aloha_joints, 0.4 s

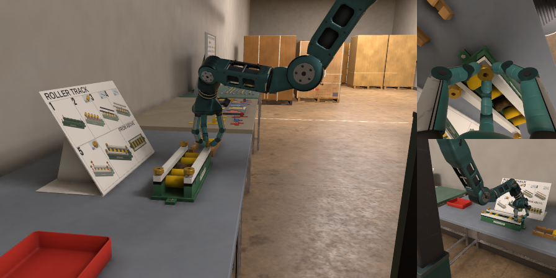R joints 11 22 76 -33 -76 -124, 522 -145 81, -2 0 -100, -41 91 1, 21, tips 0 -20 151, 16 9 152, -16 9 151. Torso joints 827. Base. Camera 328 916 349, 17 -96 -23, -98 -18 0
[0.193, 0.388, 1.330, -0.572, -1.332, -2.160, 0.14, 0.000, -0.020, 0.151, 0.016, 0.009, 0.152, -0.016, 0.009, 0.151, 0.827, 0.000, 0.000, 0.000]

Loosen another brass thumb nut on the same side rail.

[0.280, 0.301, 1.466, -0.188, -1.096, -2.851, 0.04, 0.000, -0.006, 0.145, 0.000, -0.002, 0.142, 0.000, 0.000, 0.142, 0.827, 0.000, 0.000, 0.000]
